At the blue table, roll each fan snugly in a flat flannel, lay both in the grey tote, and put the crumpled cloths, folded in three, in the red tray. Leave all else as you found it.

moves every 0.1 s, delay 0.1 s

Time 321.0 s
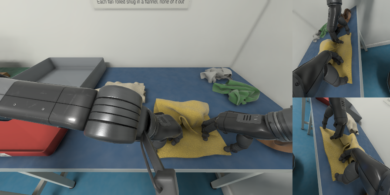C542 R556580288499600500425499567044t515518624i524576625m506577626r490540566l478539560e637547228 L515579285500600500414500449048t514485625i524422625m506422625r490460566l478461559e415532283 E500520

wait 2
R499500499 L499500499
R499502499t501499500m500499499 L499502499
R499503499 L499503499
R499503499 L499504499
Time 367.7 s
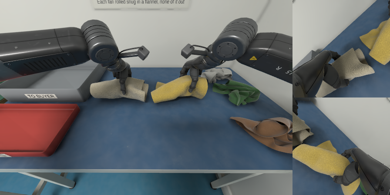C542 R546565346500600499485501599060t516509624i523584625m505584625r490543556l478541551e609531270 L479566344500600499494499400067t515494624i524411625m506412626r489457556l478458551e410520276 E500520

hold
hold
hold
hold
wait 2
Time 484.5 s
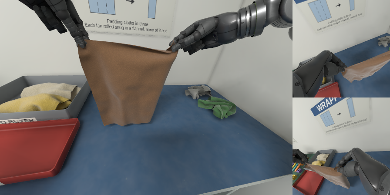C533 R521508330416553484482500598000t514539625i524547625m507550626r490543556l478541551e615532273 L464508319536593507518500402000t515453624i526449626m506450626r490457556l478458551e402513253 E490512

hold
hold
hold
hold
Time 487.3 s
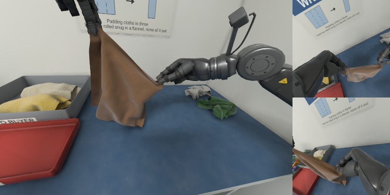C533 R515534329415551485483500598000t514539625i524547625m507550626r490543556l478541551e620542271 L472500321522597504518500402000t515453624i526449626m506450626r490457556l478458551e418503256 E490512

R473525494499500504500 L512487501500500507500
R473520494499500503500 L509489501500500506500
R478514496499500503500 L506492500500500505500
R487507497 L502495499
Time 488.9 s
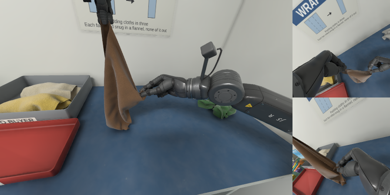C533 R502545327411543484482500598000t514539625i524547625m507551626r490543556l478541551e617545275 L478496322510599502518501402000t515453624i526450626m506449626r490457556l478458551e431498256 E490512

Rt501486499i500523501m499520499r500497506l501498507
Rt500479499i500524501m499520499r500498505l500498504
Rt499475500i500522499m499519500r500499504l500499502
Rt499488500i499510499m500508500r500500502l500500502
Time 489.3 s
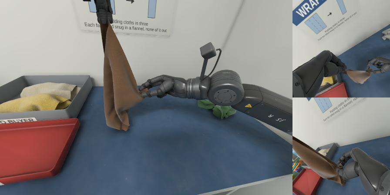C533 R502545327411543484482500598021t516530624i525565626m506567625r490540561l478540557e617545275 L478495322510599503518501402000t515453625i526451625m506449626r490457556l478458551e431498256 E490512

Rt500497500i498504500r500500502
Rr500500502
Rr500500502l501500501
Ri500499500r500500502
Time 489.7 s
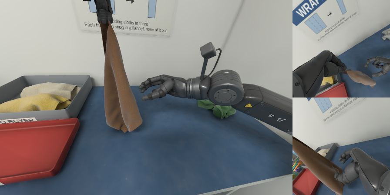C533 R502545327411543484483500598042t515518624i523575625m506575625r490540564l478540558e617545275 L478495322510599502518501402000t515453624i526451625m506449627r490457556l478458551e431498256 E490512

hold
Rr500500501
R502500499
R505502500
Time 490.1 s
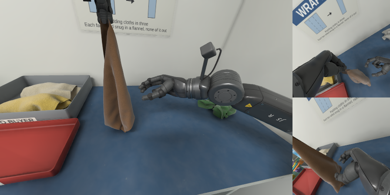C533 R502545327411543484483500598041t515519624i523574625m506575625r490540566l479540559e617545275 L478496322510599502518500402000t515453624i526451625m506449627r490457556l478458551e431498256 E490512

R511503500500499501500
R517503501500499502500
R523504502499500504500
R528504502499500505500
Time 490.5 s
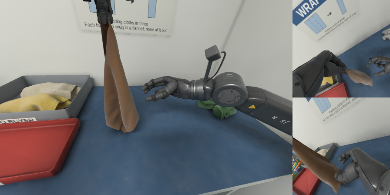C533 R506546327411542483482500598041t515519624i523574625m506575625r490540566l479540559e620547273 L478496322511599502518500402000t515453624i526451625m506449627r490457556l478458551e431498256 E490512

R526504501499500504500
R522503501500500504500
R516502501500500503500
R511501500
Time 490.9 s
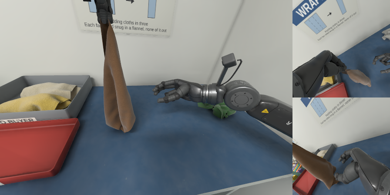C533 R516548328409537483482500598041t515519624i523574625m506575625r490540566l479540559e625551266 L478495322510599502518501402000t515453624i526451625m506449627r490457556l478458551e431498256 E490512

R506500500
R502500499
R500499499
hold
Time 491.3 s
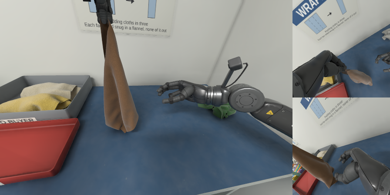C533 R519549329408535483482500598041t515519624i523574625m506575625r490540566l479540559e627553264 L478496322510599502518500402000t515453624i526451625m506449627r490457556l478458551e431498256 E490512

hold
hold
hold
hold
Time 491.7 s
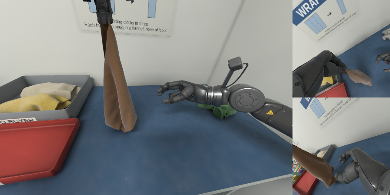C533 R519549329408535483482500598041t515519624i523574625m506575625r490540566l479540559e627553264 L478496322510599502518500402000t515453624i526451625m506449627r490457556l478458551e431498256 E490512

hold
R498498498
R497498498
hold
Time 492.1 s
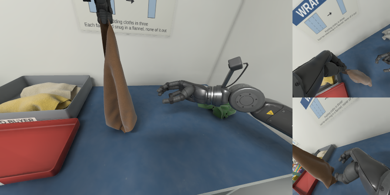C533 R519548328408535483482500598041t515519624i523574625m506575625r490540566l479540559e627553264 L478496322510599502518500402000t515453624i526451625m506449627r490457556l478458551e431498256 E490512

hold
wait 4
L499498498500503502500
L499497498500507503500
L499496498500511505500
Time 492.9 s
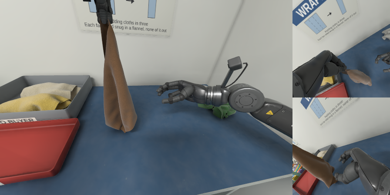C533 R519548328408535483482500598041t515519624i523574625m506575625r490540566l479540559e627553264 L478495322510599502517501401000t515453624i526451625m506449627r490457556l478458551e431498256 E490512

L499496498501515507500
L499496498501517508500
R499499499 L499496497501517508500
L499496497502517507500
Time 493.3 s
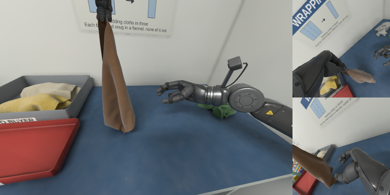C533 R519548328408535483482500598041t515519624i523574625m506575625r490540566l479540559e627553264 L477494322501600502499502400000t515453624i525451625m506449626r490457556l478458551e432498256 E490512

L499495497502517507500
L498495497502517508500
L498496496502516508500
L498497496502517508500
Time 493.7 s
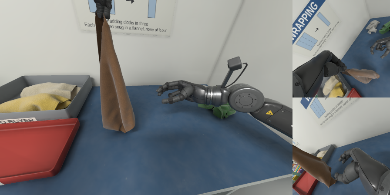C533 R519549328408535483482500598041t515519624i523574625m506575625r490540566l479540559e627553264 L477493321492600504477502403000t515453624i525451625m506449626r490457556l478458551e432498257 E490512

L498497496502517507500
L498497497502516507500
L498497497502516507500
L499497496502516507500e499499499
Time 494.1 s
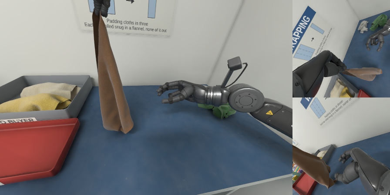C533 R519549328408535483482500598041t515519624i523574625m506575625r490540566l479540559e627553264 L476492321483598510456501410000t515453624i525451625m506449626r490457556l478458551e431498257 E490512

L499498496503516507500
L498498496504516507500
L497498496504517507500
L497498496504517506500
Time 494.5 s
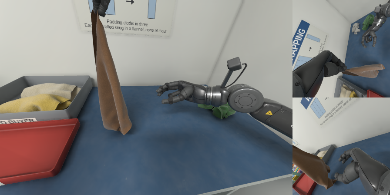C533 R519549329408535483482500598041t515519624i523574625m506575625r490540566l479540559e627553264 L476492320477596518438499422000t515453624i525451625m506449626r490457556l478458551e430499257 E490512

L498498496505517505500
L498498496506516504500
L497498495506517504500
L497499495506517504500
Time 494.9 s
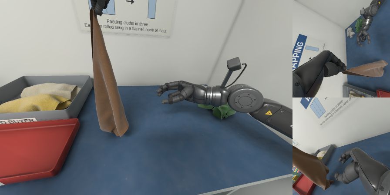C533 R519549329408535483482500598041t515519624i523574625m506575625r490540566l479540559e627553264 L475491320475592529422499437000t515453624i525451625m506449627r490457556l478458551e427500257 E490512

L497499496507517503500
L497499496508517503500t505465481
L496499496508517502500
L496499495508517502500
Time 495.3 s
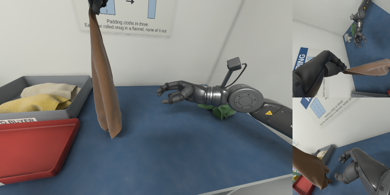C533 R519549329408535483482500598041t515519624i523574625m506575625r490540566l479540559e627553264 L474491319479588543410499456000t515452624i525451625m506449627r490457556l478458551e422504258 E490512

L496499496507517502500e488509501
L497499496506514502500
L497499497505510501500
R499498499500500501500 L498499497503506501500
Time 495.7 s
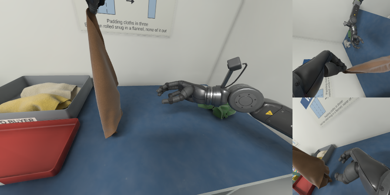C533 R519549329408535483482500598041t515519624i523574625m506575625r490540566l479540559e627553264 L474491319487583555403500477000t515452624i525451625m506449627r490457556l478458551e417507258 E490512

hold
L499499499500501500500
hold
hold
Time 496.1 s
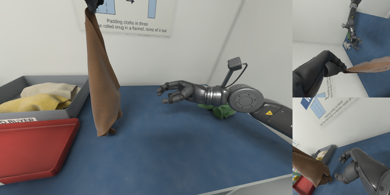C533 R519548329408535483482500598041t515519624i523574625m506575625r490540566l479540559e627553264 L474491318489581558402500482000t515452624i525451625m506449627r490457556l478458551e416508258 E490512

hold
hold
hold
hold
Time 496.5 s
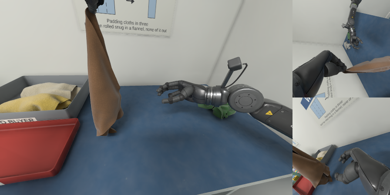C533 R519548329408535483482500598041t515519624i523574625m506575625r490540566l479540559e627553264 L474491318489581558402500482000t515452624i525451625m506449627r490457556l478458551e416508258 E490512

hold
hold
hold
hold
